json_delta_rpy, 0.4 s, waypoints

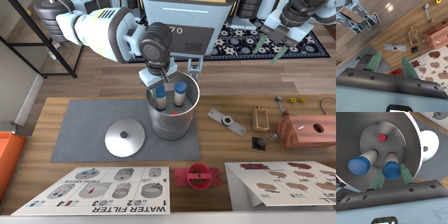R 436 -57 279, 0 0 -100, 69 -73 0, 43. L 295 295 366, 0 0 -100, 61 79 0, 56. Base. Camera 754 14 750, -45 -6 -89, -13 99 0

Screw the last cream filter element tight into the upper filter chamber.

{"right": {"position": {"x": -0.1, "y": 0.0, "z": -3.0}, "rotation": {"roll": 0.0, "pitch": 0.0, "yaw": -25.9}, "grip": 0.30}}
